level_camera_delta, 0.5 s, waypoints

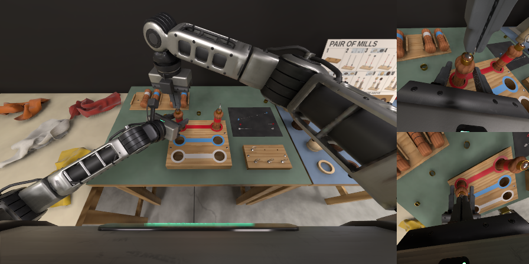R -75 321 344, 3 100 -1, 97 -4 -24, 1. L -74 397 344, 44 47 76, 87 0 -50, 50. Base. Head 0 55. Camera 487, 0 82 58, 100 0 0

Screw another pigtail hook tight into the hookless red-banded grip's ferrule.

R500500500500476500499 L500500501500501500500 B500500500
